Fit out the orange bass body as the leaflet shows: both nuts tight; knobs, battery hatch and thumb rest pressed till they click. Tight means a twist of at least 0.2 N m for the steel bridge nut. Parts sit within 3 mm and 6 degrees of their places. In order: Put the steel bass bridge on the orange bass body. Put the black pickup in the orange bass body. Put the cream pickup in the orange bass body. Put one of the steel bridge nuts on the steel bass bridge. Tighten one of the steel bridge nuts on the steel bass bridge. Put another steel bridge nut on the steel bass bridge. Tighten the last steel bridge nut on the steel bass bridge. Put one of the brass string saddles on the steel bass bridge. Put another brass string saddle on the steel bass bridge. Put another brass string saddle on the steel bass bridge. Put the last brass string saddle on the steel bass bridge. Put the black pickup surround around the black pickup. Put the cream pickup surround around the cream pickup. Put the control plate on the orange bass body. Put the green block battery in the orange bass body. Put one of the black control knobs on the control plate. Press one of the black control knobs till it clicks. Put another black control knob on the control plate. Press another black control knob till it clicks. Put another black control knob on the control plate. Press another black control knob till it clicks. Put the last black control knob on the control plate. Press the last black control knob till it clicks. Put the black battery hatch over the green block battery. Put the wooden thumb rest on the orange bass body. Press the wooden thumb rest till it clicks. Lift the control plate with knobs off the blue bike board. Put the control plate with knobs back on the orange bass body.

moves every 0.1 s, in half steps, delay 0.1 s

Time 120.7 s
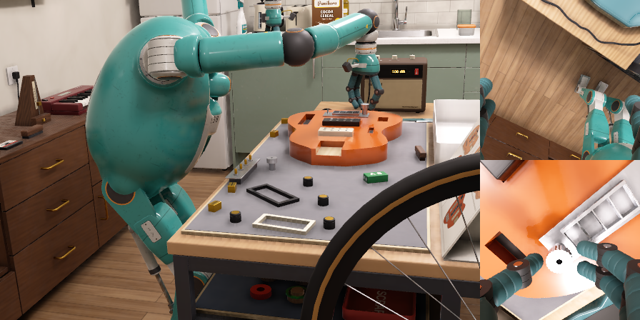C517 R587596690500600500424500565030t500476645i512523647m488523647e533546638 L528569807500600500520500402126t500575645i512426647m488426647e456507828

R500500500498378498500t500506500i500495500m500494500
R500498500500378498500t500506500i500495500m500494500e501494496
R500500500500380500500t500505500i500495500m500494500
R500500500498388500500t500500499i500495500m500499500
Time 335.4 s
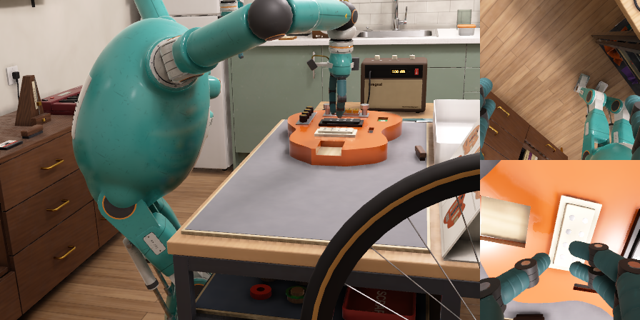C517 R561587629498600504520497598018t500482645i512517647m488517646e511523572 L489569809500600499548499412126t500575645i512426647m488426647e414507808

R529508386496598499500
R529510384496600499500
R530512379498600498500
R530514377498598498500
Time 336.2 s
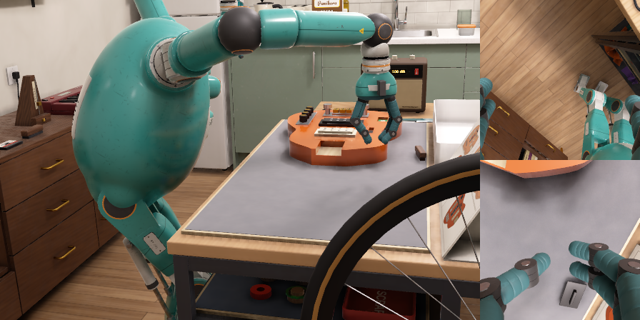C517 R574593576502600500600498498018t500482645i512517647m488517646e499528562 L489569809500600499548500412126t500575645i512426647m488426647e414507808

R528536382498538498500
R524538401500516498500
R517542433
R511534463498500498500
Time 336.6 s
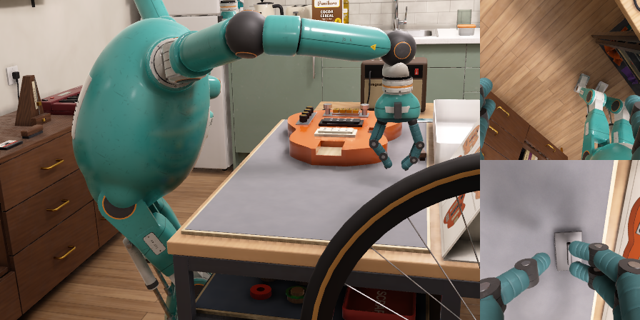C517 R579601555502600499598498479018t500482645i512517647m488517646e504531564 L489569809500600500548500412126t500575645i512426647m488426647e414507808

hold
R500504498
hold
hold
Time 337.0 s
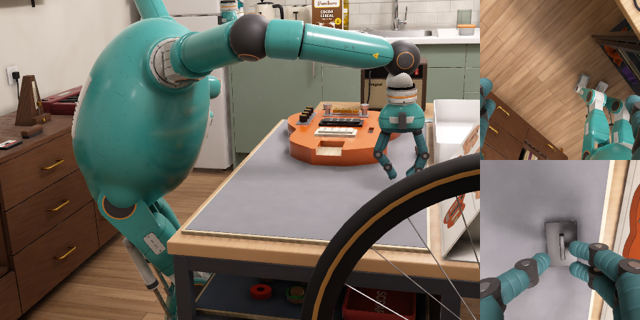C517 R579603553502600498598497480018t500482645i512517647m488517646e504531564 L489569809500600500548500412126t500575645i512426647m488426647e414507808

R502510502501500496500t500501500i500499500
R505520503503502493500t500504499i500496499m500497499
R505524503t500503500i500498500m500498500
R504522501500500498500t500504499i500497499m500497499
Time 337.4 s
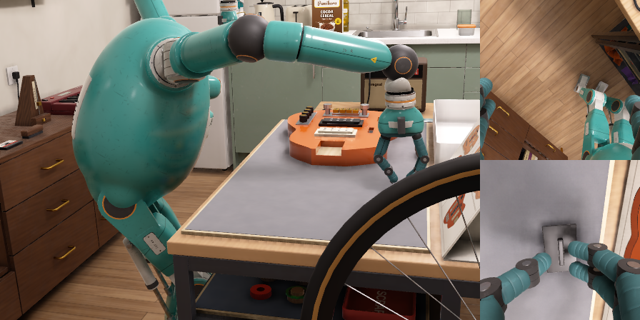C517 R580606554505600499598495479013t500484645i512515646m488515646e504532564 L489569809500600500548500412126t500575645i512426647m488426647e414507808

R502514500t500500501i500500501m500499500
Rt500504499i500497499m500497499
Rt500499501i500500501m500500501
Rt500504500i500495500m500497501
Rt500504501m500497501
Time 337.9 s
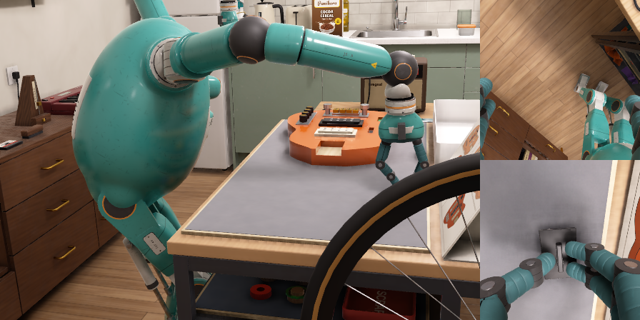C517 R580608554506600498598494479010t500486645i512513647m488514647e504533564 L489569809500600500548500412126t500575645i512426647m488426647e414507808

Ri500495500m500495500
Rt500505500i500495500m500495500
Rt500501500i500495500m500494500
Rt500504498i500497499m500497499
Rt500509495i500494496m500494496
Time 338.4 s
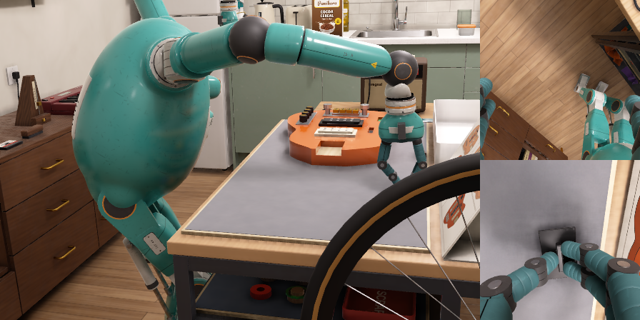C517 R580608554506600498598494479002t500490646i512509648m488510648e504532564 L489569809500600500548500412126t500575645i512426647m488426647e414507808

Rt500515493i500491495m500491495
Rt500514493i500490495m500490495
hold
Rt500508496i500493497m500494497
Rt500504499i500496499m500497499
hold
Rt500502499i500498499m500498499
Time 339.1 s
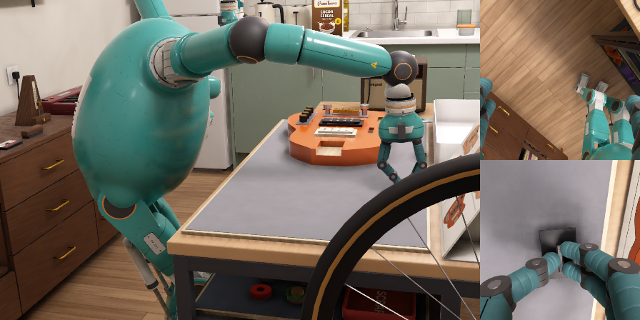C517 R580608554506600498598494479002t500490646i512509647m488510647e504532564 L489569809500600500548500412126t500575645i512426647m488426647e414507808

Rt500501500i500499500m500499500
R500502500t500499500i500501500m500501500
Rt500498500i500503500m500503500
Rt500497499i500504499m500504499
Rt500497499
Rt500497500i500503500m500502500
hold
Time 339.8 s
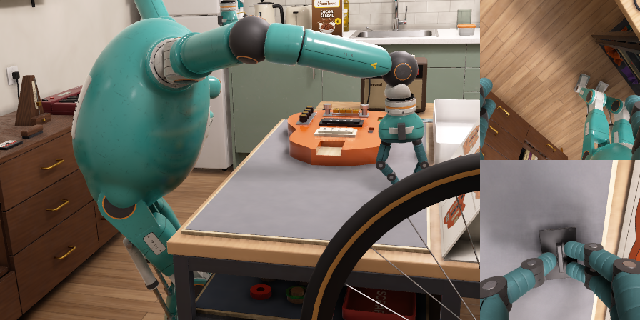C517 R580608554506600498598494479010t500487645i512513646m488514646e504533564 L489569809500600500548500412126t500575645i512426647m488426647e414507808

R500502500502498500500t500498500
R502504500502494500500
R502506498500494498500t500504500i500495500m500496500
hold
Ri500495500m500496500
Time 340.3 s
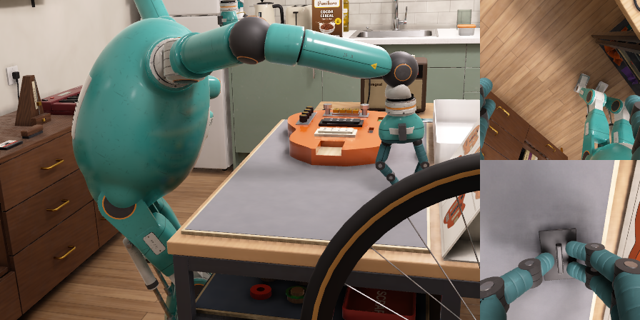C517 R580608554506600499598494482008t500487645i512512647m488513646e504533564 L489569809500600499548500412126t500575645i512426647m488426647e414507808

Rt500504500i500495500m500495500
Rt500502500i500500499
Ri500498499m500499500
Rt500506497i500494497m500496498
Rt500511495i500489496m500492496
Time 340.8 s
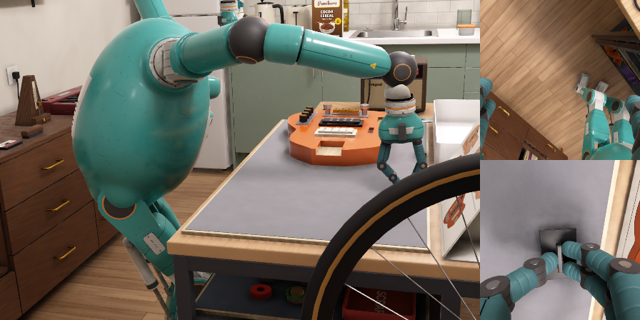C517 R580609554507600499598493482001t500491645i512509646m488509646e504533564 L489569809500600499548500412126t500575645i512426647m488426647e414507808

Rt500513493i500489495m500490495
Rt500513494i500489496
hold
Rt500512495
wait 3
R502502500
hold
R502494508
R503480522
R503468553500500502500
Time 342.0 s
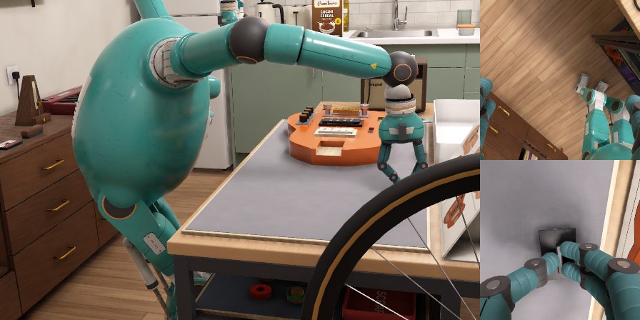C517 R580608555506600499598493482000t500491645i512508647m488509646e504532564 L489569809500600500548500412126t500575645i512426647m488426647e414507808

R504462589
R506464617499502504500e513478516
R507468629497504507500
R507472633497504507500
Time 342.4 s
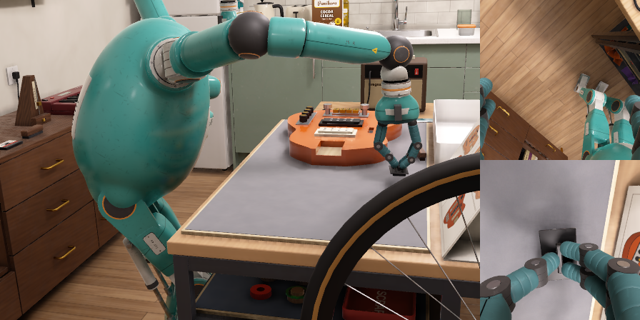C517 R581600575504600498598495481000t500491645i512508647m488509646e507528566 L489569809500600500548500412126t500575645i512426647m488426647e414507808

R507478631499504506500
R507478633499504506500
R510480635499504506500e554484554
R512484634499504506500e561482567
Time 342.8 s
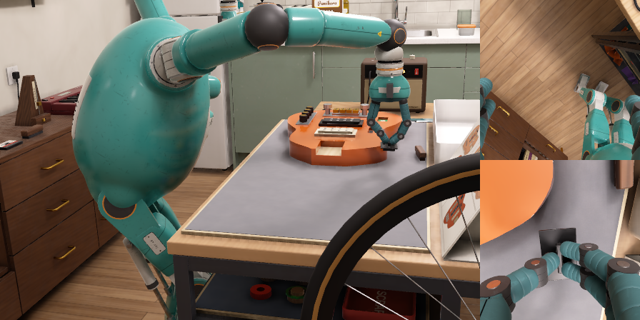C517 R583595603500600497598499479000t500491645i512508647m488509646e517526576 L489569809500600500548500412126t500575645i512426647m488426647e414507808

R512486634497504507500
R512490634499504506500
R514490634499504506500
R516496634499504506500e555498599
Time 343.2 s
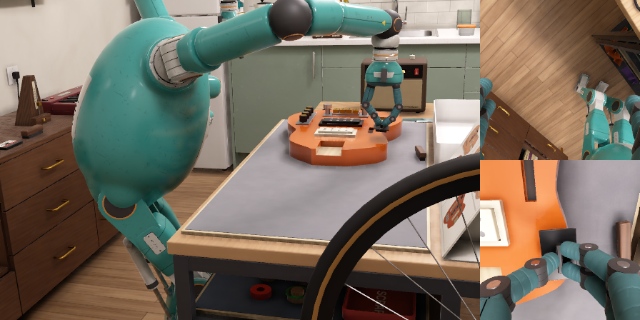C517 R586592632495600495597504476000t500491645i512508647m488509646e530524593 L489569809500600500548500412126t500575645i512426647m488426647e414507808

R520498633501504504500e549498606
R523502630500502502500
R526510623
R528516603500500500500
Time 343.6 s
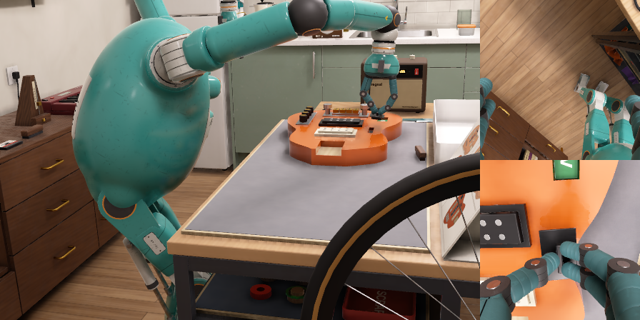C517 R590592661492600495596507474000t500491645i512508647m488509646e540526617 L489569809500600500548500412126t500575645i512426647m488426647e414507808

R525520572
R518516539
R509508514
hold
